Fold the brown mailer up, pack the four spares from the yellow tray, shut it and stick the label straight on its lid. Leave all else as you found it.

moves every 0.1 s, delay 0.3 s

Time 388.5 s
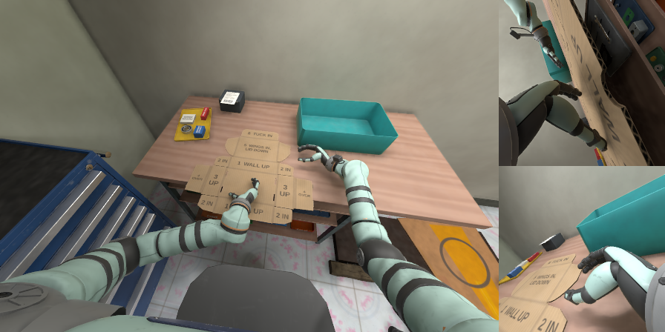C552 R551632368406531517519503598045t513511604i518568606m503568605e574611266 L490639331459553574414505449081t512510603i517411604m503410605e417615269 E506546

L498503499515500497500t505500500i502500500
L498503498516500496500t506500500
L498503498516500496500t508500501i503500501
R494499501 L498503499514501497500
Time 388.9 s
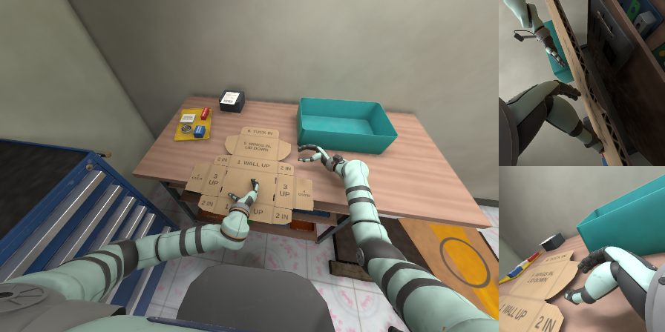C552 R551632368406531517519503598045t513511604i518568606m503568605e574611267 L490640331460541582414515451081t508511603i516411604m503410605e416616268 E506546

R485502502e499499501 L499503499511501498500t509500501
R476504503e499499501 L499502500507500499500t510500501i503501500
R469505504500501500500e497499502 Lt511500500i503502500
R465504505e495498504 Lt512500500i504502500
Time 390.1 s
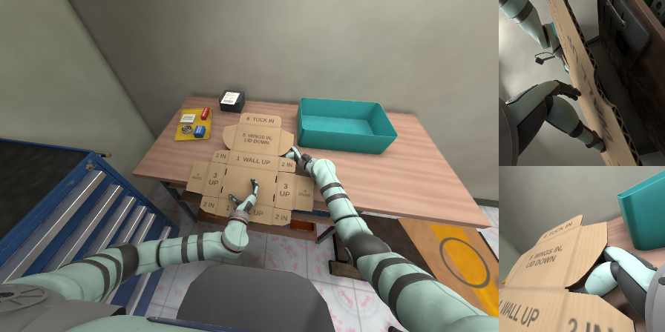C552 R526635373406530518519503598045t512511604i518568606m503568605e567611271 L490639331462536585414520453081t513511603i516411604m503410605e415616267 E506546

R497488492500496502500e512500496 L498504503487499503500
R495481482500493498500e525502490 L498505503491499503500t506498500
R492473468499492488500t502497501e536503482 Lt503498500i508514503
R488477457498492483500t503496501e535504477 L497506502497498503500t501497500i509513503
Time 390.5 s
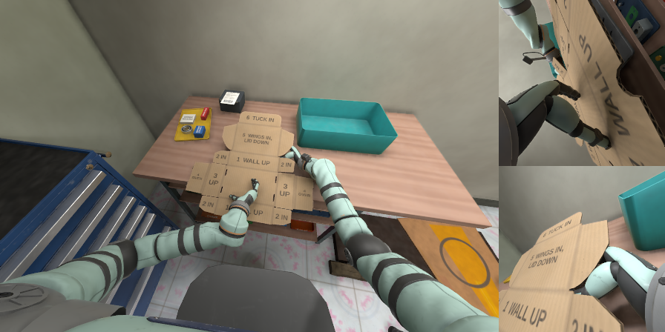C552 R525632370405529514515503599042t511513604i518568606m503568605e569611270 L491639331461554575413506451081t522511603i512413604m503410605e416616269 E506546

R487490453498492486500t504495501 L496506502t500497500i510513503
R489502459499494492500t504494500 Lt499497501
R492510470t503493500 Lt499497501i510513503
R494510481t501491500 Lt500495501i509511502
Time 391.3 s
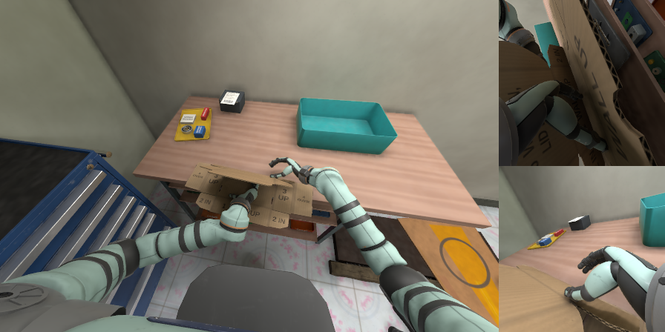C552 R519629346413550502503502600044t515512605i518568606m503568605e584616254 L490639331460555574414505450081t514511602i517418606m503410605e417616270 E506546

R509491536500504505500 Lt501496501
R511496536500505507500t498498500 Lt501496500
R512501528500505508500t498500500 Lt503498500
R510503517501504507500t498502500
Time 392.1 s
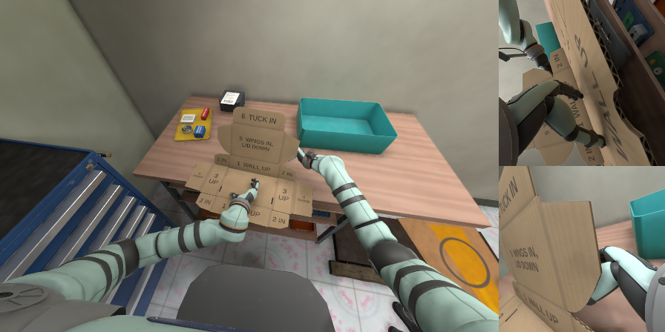C552 R525626364408538508510503599049t512506604i518568606m503568605e580611266 L490638331461555574414505450080t513507603i518418606m503410605e416616269 E506546

Lt503499500
hold
R500500502 Li507507501
Lt502499500
Lt504499500
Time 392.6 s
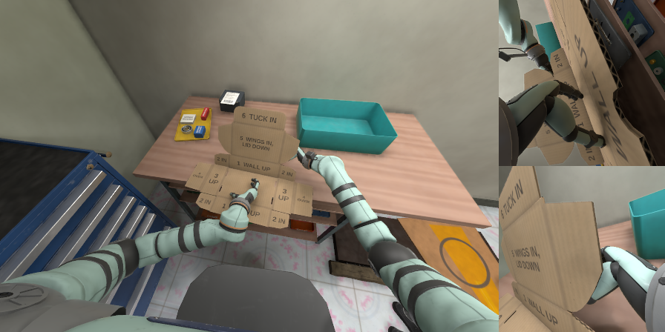C552 R525626364408538508510503599045t513510604i518568606m503568605e580611266 L490639331461555574414505450080t513507602i518418606m503410605e416616269 E506546

Lt503499500i507508501
Lt500499501i507508502
Lt500499500i507509502
Lt503499501i507508502
Lt504500500i507506501
Lt504500500
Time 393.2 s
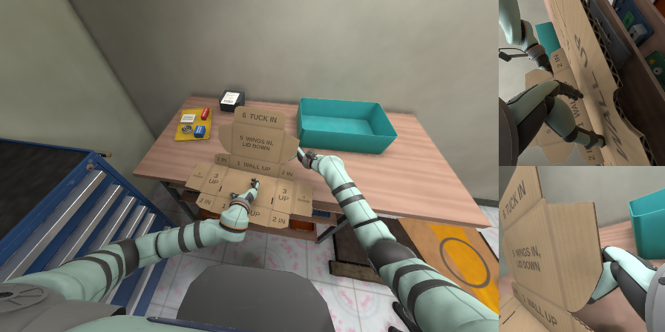C552 R525626364408538508510503599045t513510604i518568606m503568605e580610266 L490639331460555574414505450080t513507603i518419606m503410605e417616269 E506546

Lt502500500i507505500
Lt500499500i508504500
Lt504500500i508504500
R499499500 Lt503500500
R501499499t500497500i500503500m500503500 L497505501498500502500t504500500i507505501
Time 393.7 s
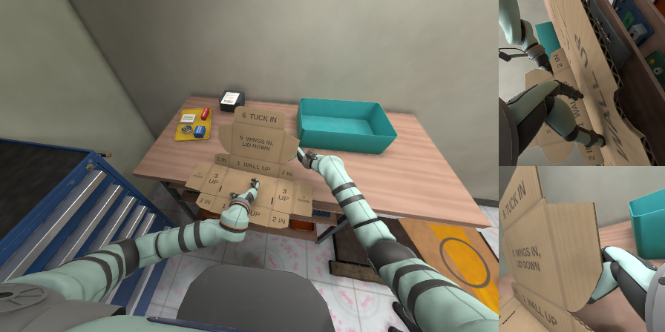C552 R525626364408538508510503599045t513510604i518568606m503568605e580610266 L490639331460555574414505450080t513507603i518418606m503410605e417616269 E506546

R512498497t500492500i500508500m500507500 L495501499499503502500t502500500
R525496493t500491500 L494497497500507502500t504500500i507506502
R538494488t500494500 L495495498496508500500t502500500i505508502
R544492483501500499500t500498500 L496495501489509498500t495502501e483483517
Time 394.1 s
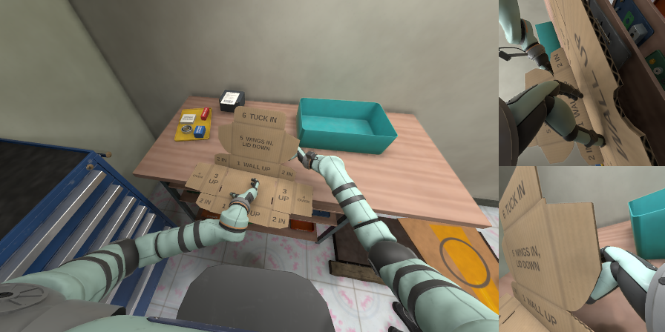C552 R528626364408538508510503599051t513508604i518571606m503571605e581610265 L490638331462555574413505451080t514506603i519417605m503410605e415615269 E506546

R533493477504499496500 L497497507482511497500t497504501i503506501e481474528
R515495472507497492500t500501500 L498498511476513496500t497503500i502504500
R496495465511496486500e509508469 L497499514472514496500t501502500i502502500
R482496457514495482500e504511463 L497500516470515495500t500501500i501500500
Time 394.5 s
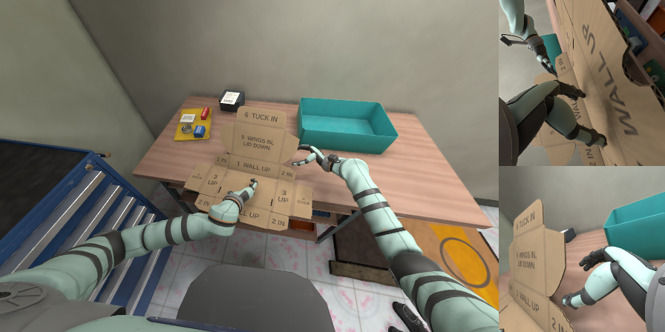C552 R545624355410542509509498600061t512502604i518576606m503575605e591610256 L489637333477570568406501466080t512510603i522423607m503410605e407608276 E506546

R476496451517494480500e502511460 L496500516470514495500i501499500
R474496449518493479500e498511459 L496500516473512495500i500499500
R474496448518493479500e493511458 L498501514479509496500i500499500
R474496447518493478500e488510457 L500501510486507497500i499499500
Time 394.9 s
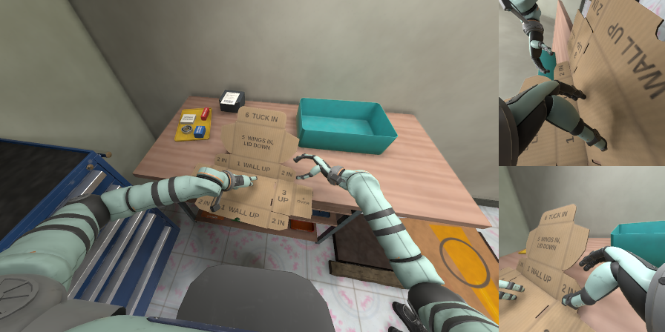C552 R539623338422561514500477597060t512503604i518576606m503575605e595615240 L489637337493592539401499486081t513511603i521423607m503410605e401588293 E506546

R471498447517494478500 L500505504493504499500i498498500
R467503450517496479500 L499509500i498497499
R461514459516499482500 L499510499i498497499
R456525470514502484500 Li497497499
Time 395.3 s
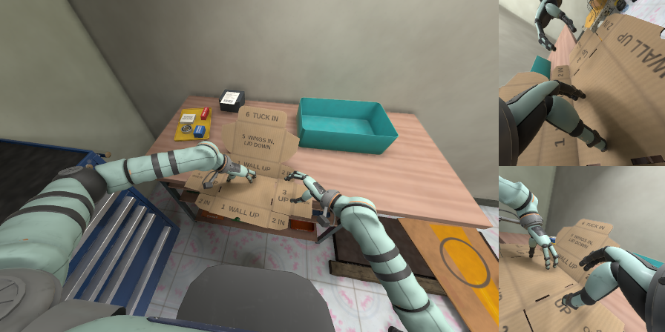C552 R528623315444578527480455587060t512503604i518576606m503575605e588619220 L489638340502598518400502497081t513511603i521421607m503410605e403579299 E506546

R456530478513504486500
R459530482512505488500 Li498498499
R472529489508504492500
R487527498504502496500 Lt501499500
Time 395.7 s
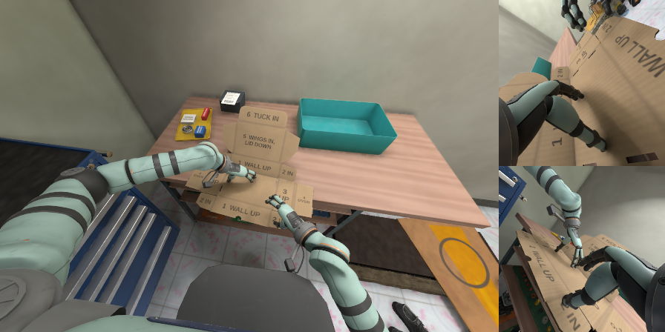C552 R511633302466581547469443576060t512503604i518576606m503575605e566622200 L489639341503598518400504497081t512511603i518419606m503410605e404580300 E506546

R498520509501500498500 Li499501501
R505511517 Li499502501
R506502519 Li500503501
R506496516 Li500504501
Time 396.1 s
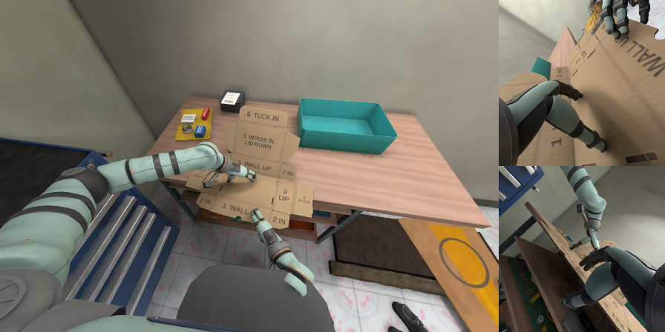C552 R503644301475580555467439572060t512503604i518576606m503575605e555621195 L489639341503598518400503497081t512511603i517417605m503410605e404580300 E506546

R504486509498500500500 Lt502498501
R502475503498500500500 Li500504501
R501471503497500499500
R501471507496499498500
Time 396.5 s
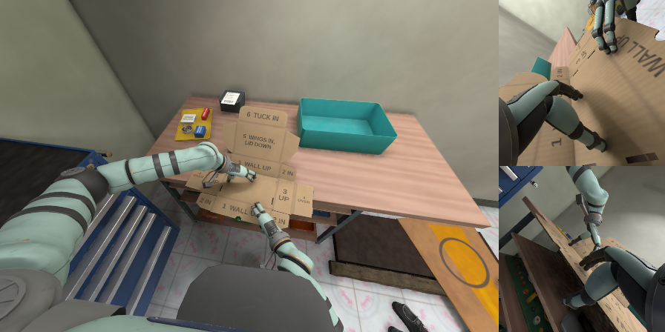C552 R505642306475580554467440573060t513503604i518576606m504576605e556623201 L489639341503598518400504497081t512511603i517418606m503410605e403580300 E506546

R502472512495498498500e509507529 Lt501498500
R503474517495496498500t499504501e522509542
R505478522497494498500e532506550 Li503504501
R506483525499493499500t498506501e539501553 Lt502497501
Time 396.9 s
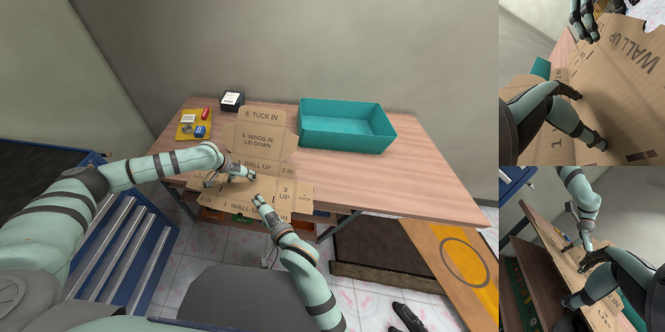C552 R505629310476584548463446576063t514500604i518576606m504575605e556624207 L489639341502598518400503497081t513511603i515417606m503410605e404580300 E506546

R507491527502492501500t498507501e540495546 L500507499499500501500t502496501
R508498528504492503500t497508501e540490539 Li504505501
R508504526504493503500t496509501e536489532 Lt502494501
R508508522504494502500t495509500e527490523 Lt502495501
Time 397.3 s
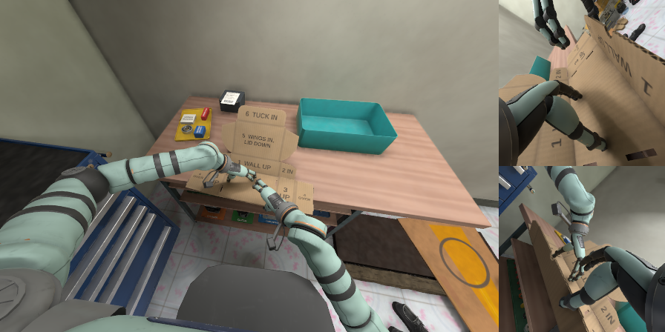C552 R507624318472584546456446572064t515499604i518576606m504575605e571625228 L489639341502598517400503496081t513511603i515417606m503410605e404580300 E506546

R505506514503496502500 Li504506502
R502501505t494508500 Li505507502
R499497494499502499500
R496493486498505498500t494505500 Lt501496500i505507501
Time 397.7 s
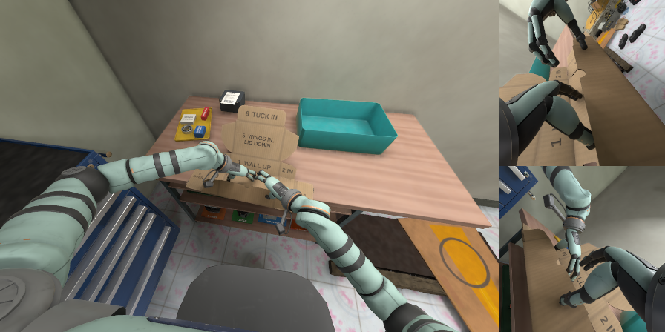C552 R509626327465581547452442566060t515503605i518576606m504575605e582621238 L489639341502599517400502496081t513510603i516416605m503410605e404580300 E506546

R494493480497506497500t496503499 L500507498
R494495475496507497500t497501499 Li505507501
R497495471497505498500t499500499
R499495468499503499500t500498500 Li504508502
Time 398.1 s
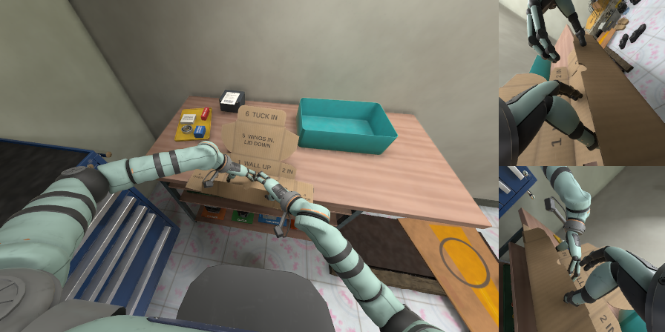C552 R507623319471584546455446571055t510508605i518576606m504575605e576624232 L489639341502599517400502496081t514511602i517416605m503410605e404580299 E506546

R500495473t502496500 Li504509502
R501496480t503496501 Li504510502
R501498490t503497500
R500499497t502498500 Lt500496501i503510502
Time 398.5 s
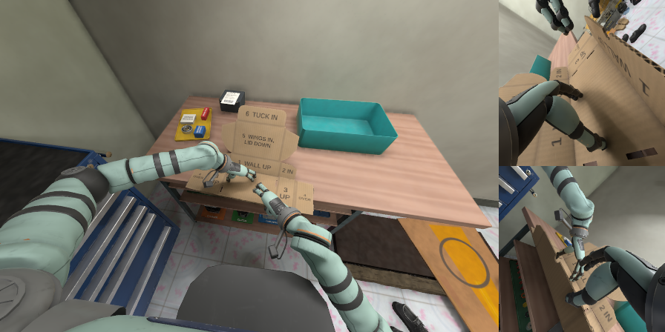C552 R507622308474585546458448574057t510507604i518576606m504575605e570625219 L489639341502599517400503496081t513510602i518416605m503410605e404580300 E506546

hold
hold
Li503510502
hold
R501499499 Li503509502
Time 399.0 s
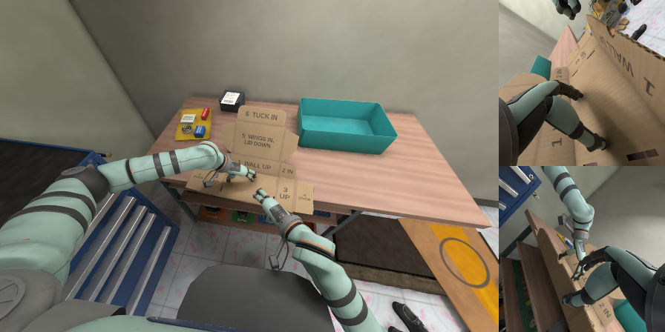C552 R507621306474585545458448574060t513503604i518576606m504575605e570625216 L489639341502599517400503496081t513510602i518417606m503410605e404580300 E506546

hold
hold
Li503509501
Li503508501
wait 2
Lt500496500i503509502
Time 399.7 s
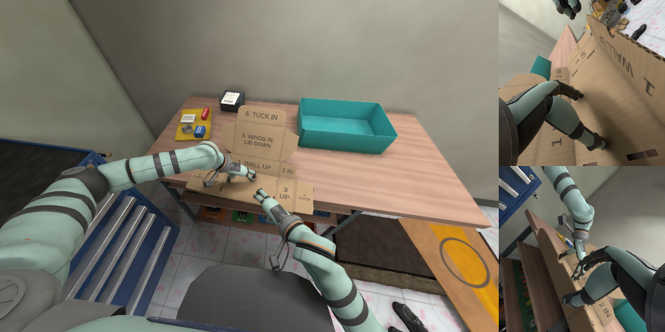C552 R507622305474585545458448574060t513503604i518576606m504575605e570625216 L489639341502599517400503496081t513510603i518417606m503410605e404580300 E506546

Li503510502
Lt499496500
Li503509502
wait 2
R507503494498496497500 Lt500497501
R514508489496491494500 Li502508501
R520512486494488492500
R523514484493486491500
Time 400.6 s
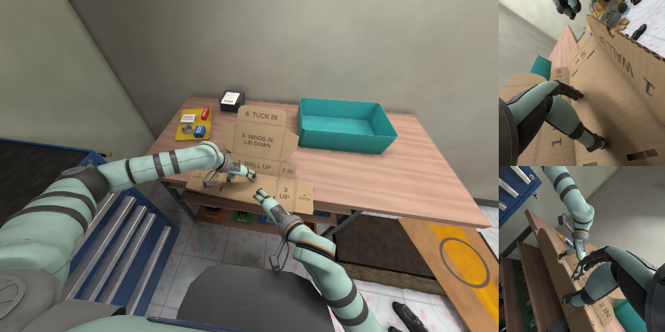C552 R509623303475587543453451573060t513503604i518576606m504575605e573624216 L489639341502599517400503496081t513509602i518417606m503410605e404580300 E506546

R524515483493485490500
R524515482493485489500
R524517484493486489500 Li503509502
R525518488493487490500m498493501
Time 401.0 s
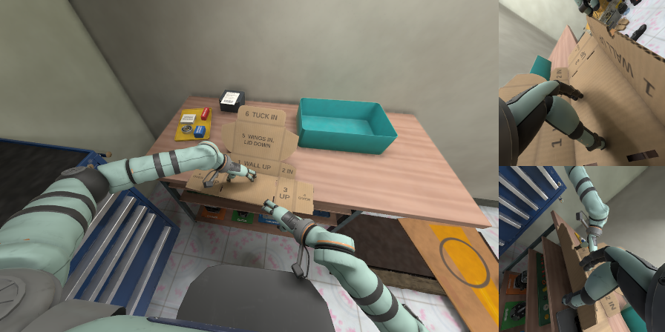C552 R518629296480593529432465564062t513503604i518576606m505581605e593617221 L489639341502599517400503496081t512509603i517417606m503410605e403580300 E506546

R523513497494492494500m499497500 Lt502498500
R522507507497496497500m500499500 Li503508501
R521499515499497499500 Li502507501
R521493521499497500500m500501500
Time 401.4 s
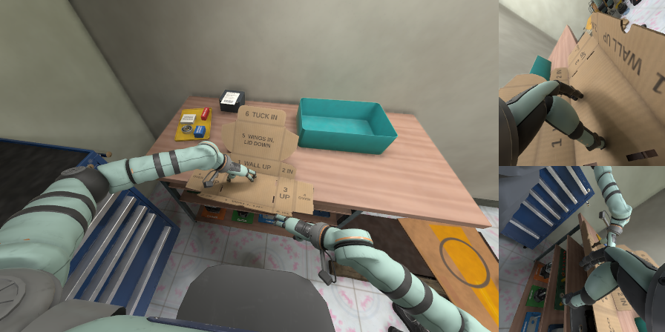C552 R528636291487597519419478555060t513503604i518576606m504575605e609606225 L489639341502599517400503496081t513509603i518418606m503410605e403580299 E506546

R516491527499496499500
R508492531500494499500
R499493532500494499500m499501500e498493534
R490493531499494499500e490499536
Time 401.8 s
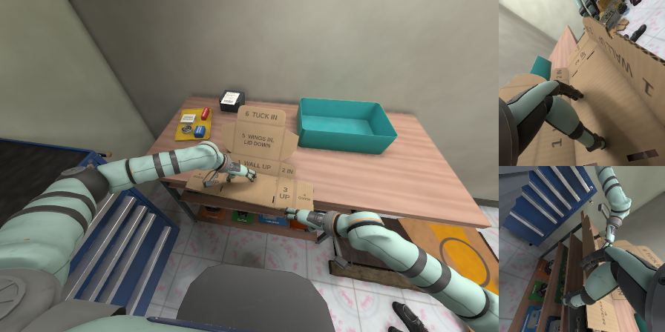C552 R537634300488598517416480550060t513503604i518576606m504575605e617597234 L489639341502598517400503496081t513509602i518418606m503410605e403580300 E506546

R482494527498494498500
R477496523497494498500 Li502508502
R472498517495494497500 Lt502497501
R470500511494495496500 Li502507501
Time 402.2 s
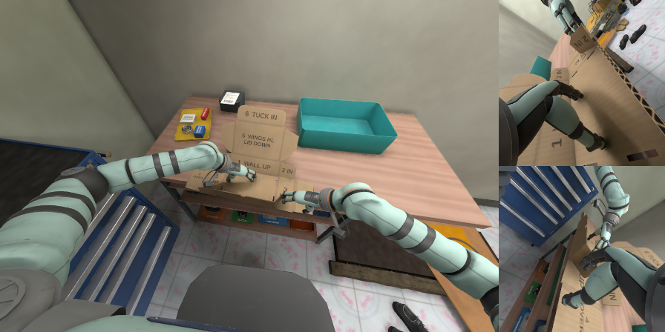C552 R533632313488598514411483542060t513503604i518576606m503575605e613595250 L489639341503599517400503496081t513509602i518418606m503410605e403580299 E506546

R472502504494496497500
R479502500495497498500 Li502505501
R500499499500500500500 Li502505501
R521495499505503503500
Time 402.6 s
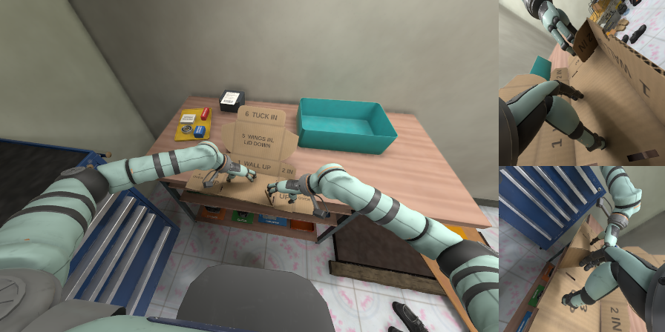C552 R521632318492600505407491536060t513503604i517575606m503576605e604595265 L489639341503599517400503496081t513509602i518418606m503410605e403580299 E506546

R533495493507506504500 Lt502498500
R537498488507508504500e525501458 Li501506501
R530499492502511505500
R523499500495516505500
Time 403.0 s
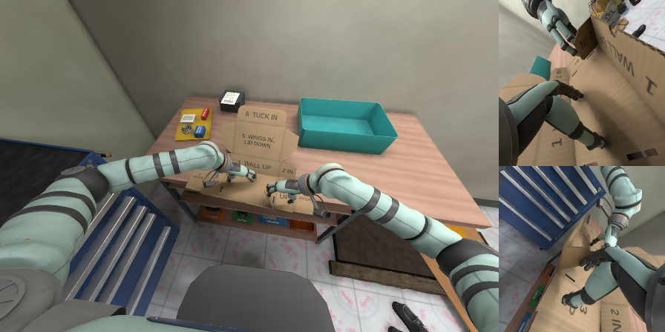C552 R529631316489599511410485540060t513503604i518576606m503576605e609595259 L489639341502599517400503496081t513508603i518417606m503410605e403580299 E506546

R521499507491521505500
R522499511490524506500
R522500516491526506500 Lt503498500
R522502520492527504500 Li502506501
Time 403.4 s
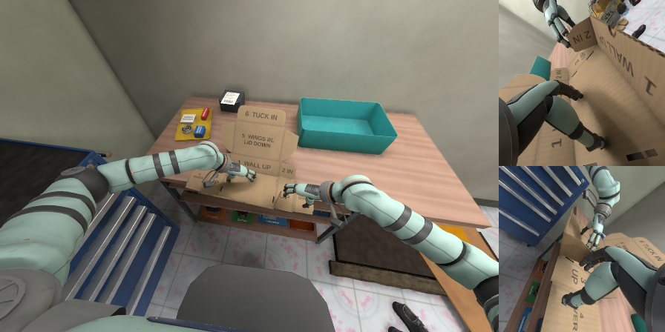C552 R539631317484598509422482560060t513503604i518576606m503576605e615595248 L489639341502599517400503497081t512508602i517417606m503410605e403580300 E506546

R521502523493526503500
R519503526493525503500
R515504534491518503500 Li502507502
R511505542489511504500e485499534 Lt504498501
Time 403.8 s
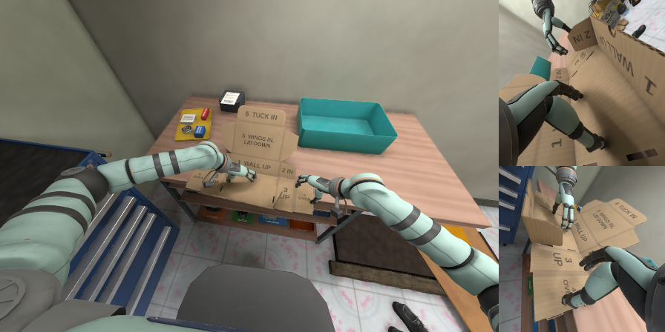C552 R550632326478598503458488590060t513503604i518576606m503576605e614596246 L489639341502599517400503497081t513509602i517417606m503410605e403580299 E506546

R506505542490505504500 Li502507501
R499505536492501503500 Li502506501
R487503524495500501500 Li502504501
R476502511 Li502504501
